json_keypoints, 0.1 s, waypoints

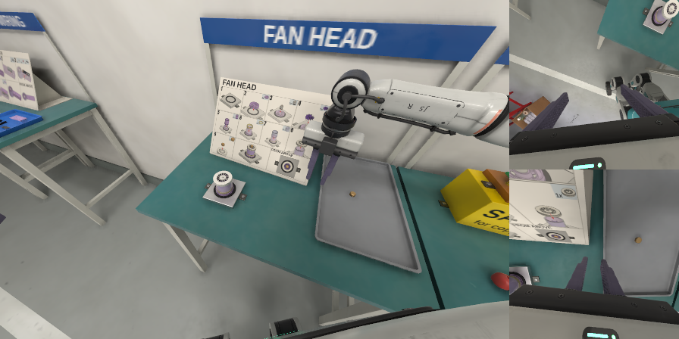R 463 -261 888, 0 0 -100, -64 -77 -1, 32. L 304 356 1085, 0 0 -100, 0 -100 0, 128. Base. Head -10 45. Camera 150 -14 1272, 70 -12 -71, -17 -99 0
{"right": {"points": [463.1, -261.1, 1007.5, 480.0, -240.6, 887.7, 446.8, -280.7, 887.4]}, "left": {"points": [303.6, 356.7, 1204.6, 303.7, 282.5, 1084.8, 303.7, 430.5, 1084.5]}, "base": [0.0, 0.0, 0.000], "head": [-0.173, 0.785]}

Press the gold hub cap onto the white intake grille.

{"right": {"points": [451.7, -312.6, 995.5, 469.1, -292.5, 875.6, 435.6, -332.4, 875.4]}, "left": {"points": [303.9, 356.0, 1204.7, 303.9, 282.0, 1084.7, 303.9, 430.0, 1084.7]}, "head": [-0.169, 0.784]}
